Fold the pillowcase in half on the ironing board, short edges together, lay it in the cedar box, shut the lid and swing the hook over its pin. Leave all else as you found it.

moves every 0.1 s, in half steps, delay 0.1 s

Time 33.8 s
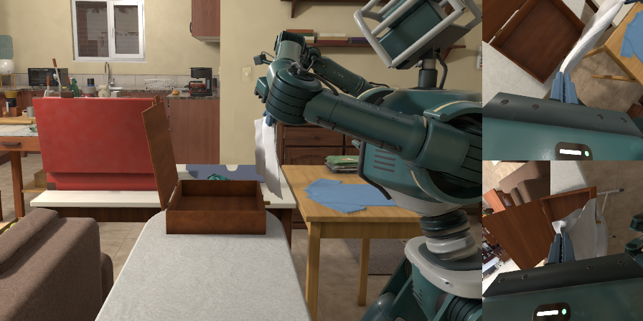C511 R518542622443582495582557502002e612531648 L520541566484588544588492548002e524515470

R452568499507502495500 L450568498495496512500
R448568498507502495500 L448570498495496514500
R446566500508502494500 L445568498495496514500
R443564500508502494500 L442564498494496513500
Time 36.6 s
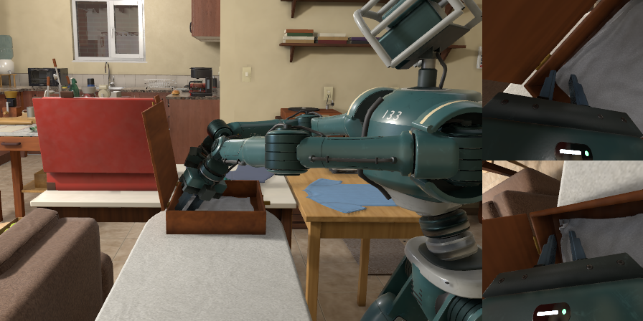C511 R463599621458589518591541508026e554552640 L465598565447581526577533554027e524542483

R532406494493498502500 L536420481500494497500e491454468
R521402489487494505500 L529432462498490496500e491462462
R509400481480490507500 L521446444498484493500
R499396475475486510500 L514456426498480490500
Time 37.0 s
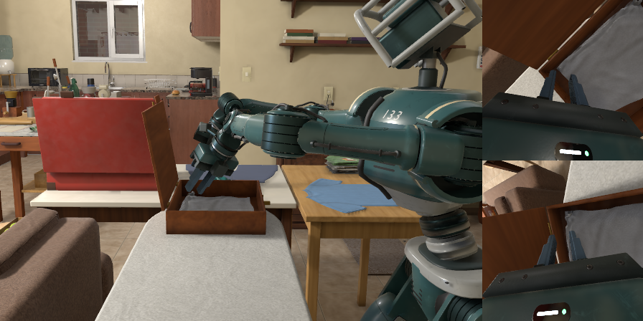C511 R468578619455589510589545508026e559546643 L472582558447582523574532559027e522532475

R492396471471486511500 L510464417498478490500
R489396471471486511500 L509468413498478490500
R489394471471484511500 L507470412497476489500
R483394474471484511500 L507470412497476489500
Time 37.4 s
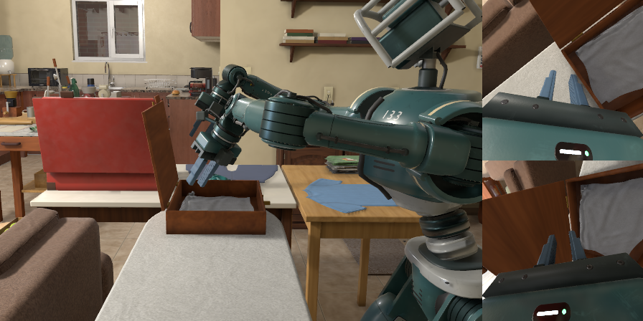C511 R466552612447583483583555507026e558541643 L474573538450586512565528571027e521524458

R475398477472486513500 L506472416497476489500
R464406483474488511500 L501480422497476489500
R457416488478488510500 L497486432498478490500
R463440493485492508500 L496490451498484493500
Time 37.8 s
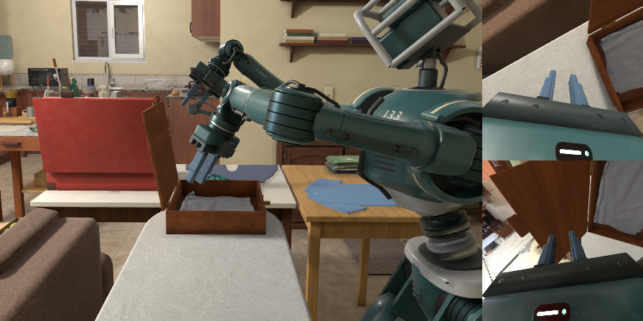C511 R460533608444574463579562503026e551538639 L475569522455589503554525580027e522521450

R476462497490496505500 L497494468497490494500
R487482499 L499498486
R496494499499500501500
R500500500 L500500500
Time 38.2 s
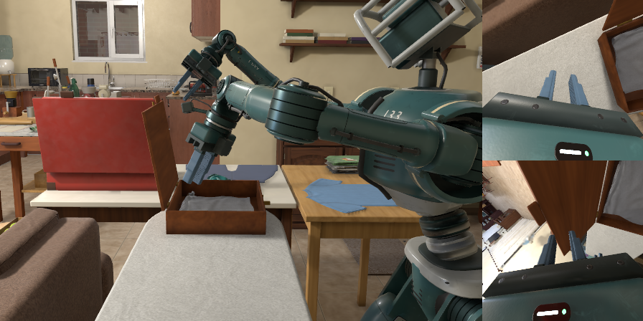C511 R455526607443570457577564502026e544535635 L474567517458591499550524583027e523520446

hold
R496500502500500500540
R473500500500500500540
R448500498500500500540
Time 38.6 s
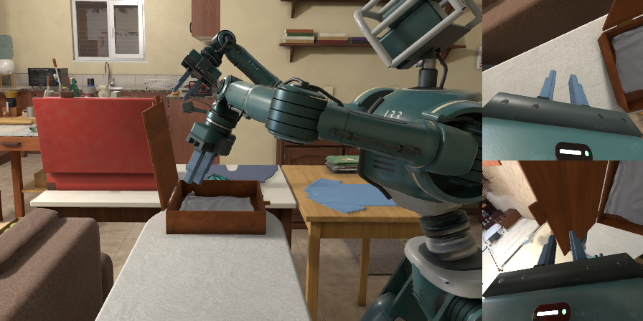C511 R453525607443569456577564502036e543534633 L474567517458591499550525583027e523520446

R436500496500500500533
R438504497
R455518499
R473530500
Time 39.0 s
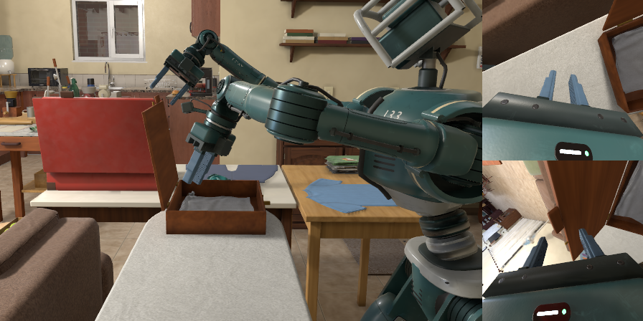C511 R441527606443570456577564502069e534531624 L474567516458591499550524583027e523520446

R496536502
R517534502499500501500
R544516502496498502500
R564500501494496503500
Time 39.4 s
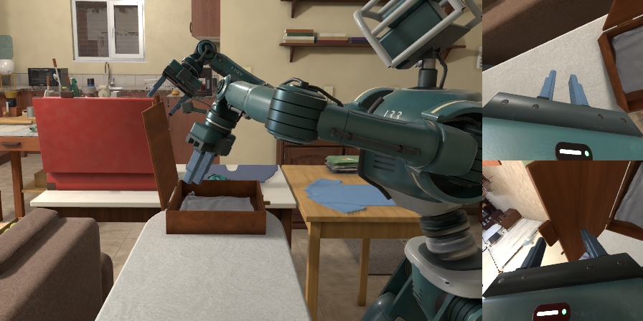C511 R442534607443569456576564502069e536535627 L474567517458591499550524583027e523520446

R581494503493494505500e568518556
R591496504492492503500
R599504504490492505500
R602512504490490505500
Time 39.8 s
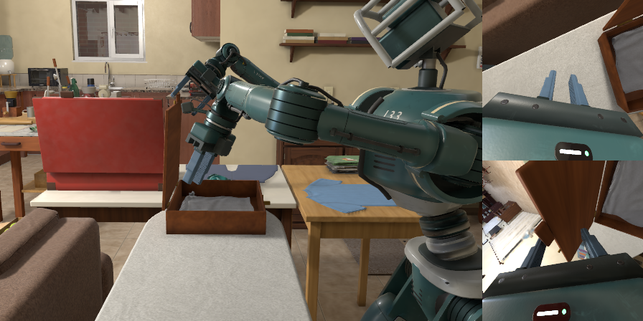C511 R463533607442563449573568501069e556541642 L474567517458591499550524583027e523520446

R599524504490490505500
R595532503490490505500
R592542503489490503500
R587552503489490503500
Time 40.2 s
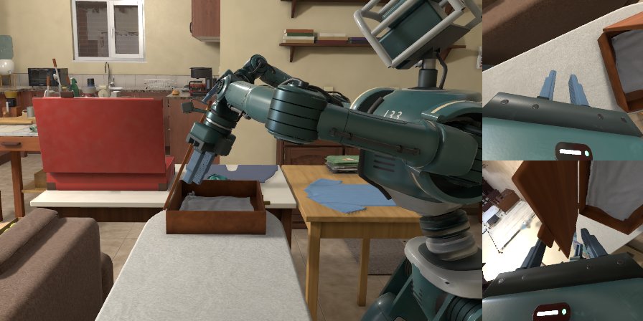C511 R485540608443557441570571502069e585535651 L474567517458591499550524583027e523520446

R579560502490490505500e610444495
R572568504492492506500e589468489
R564574504492492506500
R558580504490490505500
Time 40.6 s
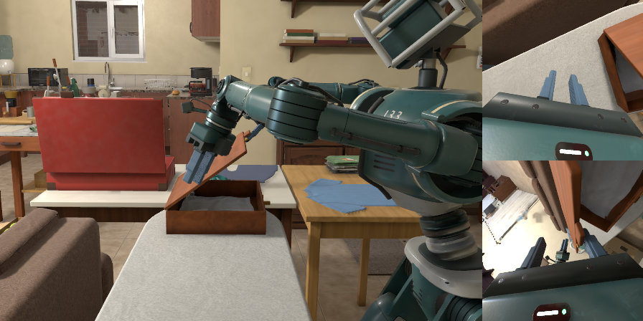C511 R499553608445552435567574502069e603527649 L474567517458591499550524583027e523520446

R550584502490492505500
R544588502493492505500
R534582501496492504500
R523574502496494504500
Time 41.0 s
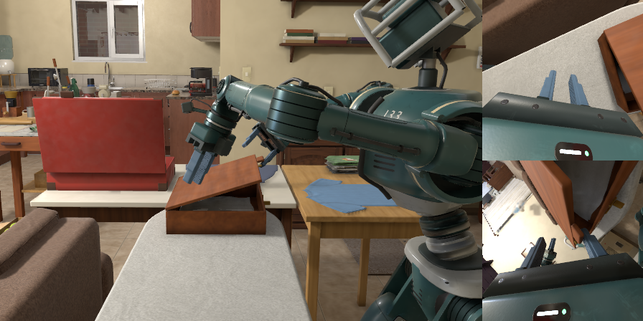C511 R511574609447545428564577501069e612528648 L474567517458591499550524583027e523520446

R516566501494494503500
R510556501496494502500
R507540501499496501500
R504524501
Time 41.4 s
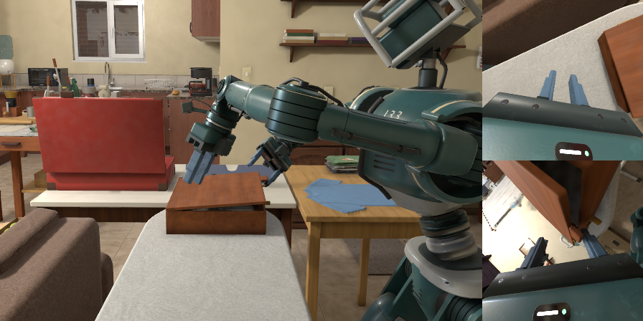C511 R514586609449541424562578501069e609531649 L474567517458591499550524583027e523520446

R501518501500500500500
R500514500
R500512500
R500510500499498501500
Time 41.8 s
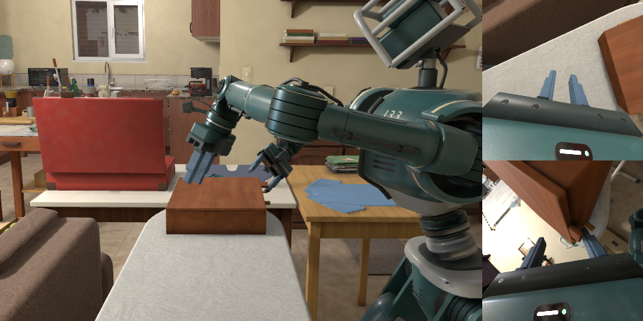C511 R514589609449541424562578501069e608532649 L474567517458591499550524583027e523520446

R500512500
R500512500
R500508500
hold
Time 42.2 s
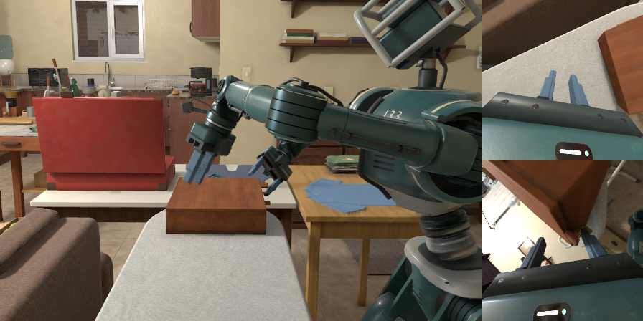C511 R514592609450541424562579501069e607533649 L474567517458591499550524583027e523520446

R500500500
hold
R501500499503500500540
R501502493510498501540
R504504487517498502540
